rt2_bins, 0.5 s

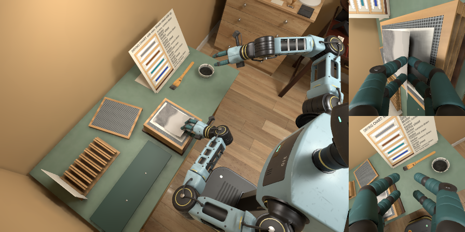R 503 -302 1172, 67 -4 -74, -38 -88 -29, 24, tips 18 -20 131, 19 20 131, -19 19 131, -19 -20 132. L 484 -32 940, 78 -1 -62, -62 1 -78, 0, tips 19 9 133, 19 -7 133, -19 -7 133, -19 8 134. Base. Camera 337 356 1853, 22 -40 -89, -83 -56 4

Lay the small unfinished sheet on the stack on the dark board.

0 128 128 128 128 128 128 200 128 128 128 128 128 128 128 128 128 128 128 128 128 128 128 128 128 128 255 128 128 128 128 128 128 128 128 128 128 128 128 128 128 128
